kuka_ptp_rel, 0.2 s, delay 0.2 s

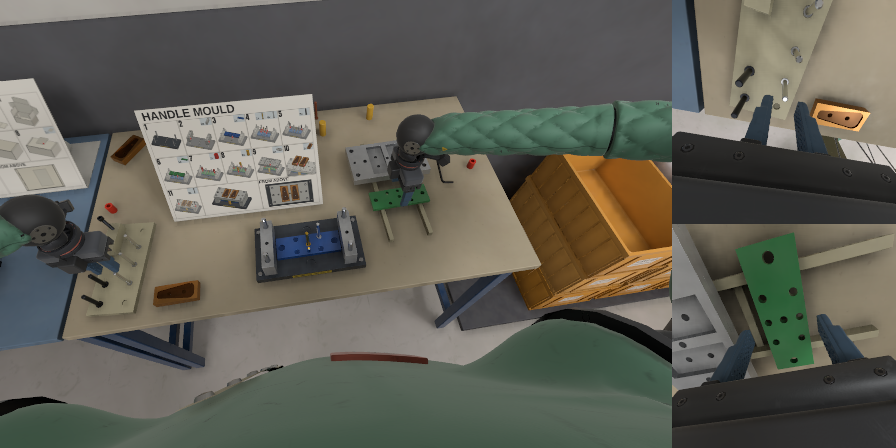R joints 64 55 -97 111 -116 70 -30, 633 -268 910, 1 0 -100, -100 -4 -1, 74. L joints 57 82 -92 125 64 -65 49, 489 458 962, 0 0 -100, 0 -100 0, 26. Torso joints 913. Base. Head -9 60. Camera 127 -8 1655, 49 -8 -87, -15 -99 0

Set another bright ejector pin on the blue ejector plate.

L: PTP_REL {A1 -0.05, A2 -0.03, A3 -0.02, A4 -0.06, A5 -0.05, A6 0.07, A7 0.00}
